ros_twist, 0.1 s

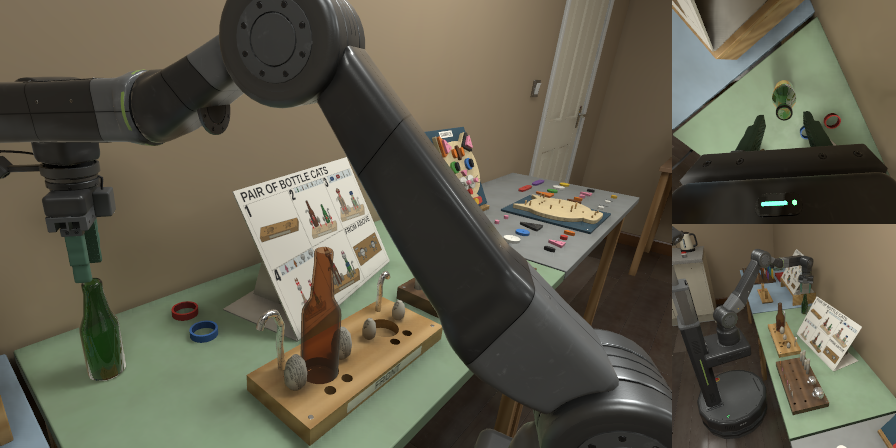R 718 109 195, 0 0 -100, 75 -66 0, 54. Base. Camera 124 390 483, 48 -80 -35, -85 -53 5

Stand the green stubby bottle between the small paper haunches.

twist: {linear: {x: 0.000, y: -0.014, z: -0.055}, angular: {x: 0.00, y: 0.00, z: 0.00}}
gripper: {position: 0.054}
cmd_vel: {linear: {x: 0.000, y: 0.000}, angular: {z: 0.00}}
